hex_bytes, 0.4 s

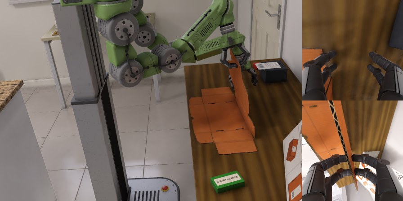R 297 597 1281, 21 93 -30, 96 -26 -13, 0, tips 19 -12 128, 18 4 129, -18 10 129, -18 -6 129. L 394 825 1558, 20 98 1, 98 -20 -1, 80, tips 19 48 147, 18 -47 146, -18 -48 146, -18 48 146. Base. Camera 849, -5 49 87, 99 11 0

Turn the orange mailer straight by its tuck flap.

8047DE7FF80A7FE81DFFF8008008008008008008008008008008008008017707CF8008008005C38008008008008008008007F2807800800800800800800
